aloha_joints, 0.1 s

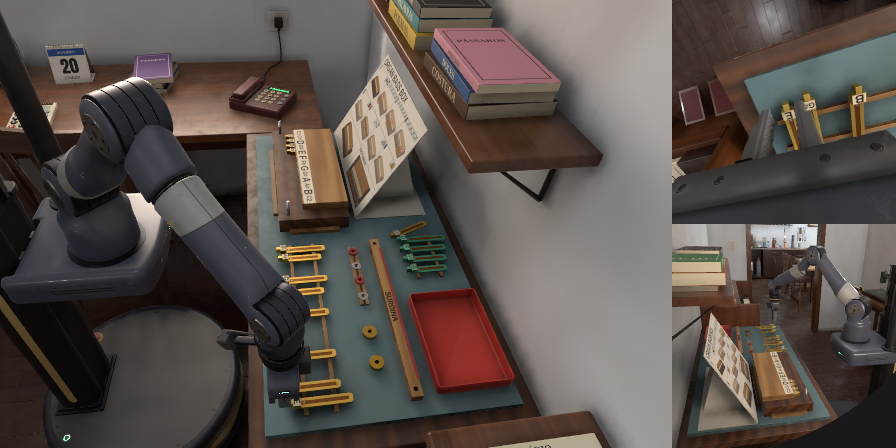R joints 47 53 67 0 60 -47, 436 -401 77, -1 0 -100, -1 100 0, 26. Torso joints 475. Base. Camera 444 -788 830, 12 72 -68, 99 -13 4
[0.816, 0.924, 1.166, -0.003, 1.055, -0.824, 0.24, 0.475, 0.000, 0.000, 0.000]

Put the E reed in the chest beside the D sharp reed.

[0.816, 0.955, 1.171, -0.004, 1.020, -0.824, 0.14, 0.475, 0.000, 0.000, 0.000]
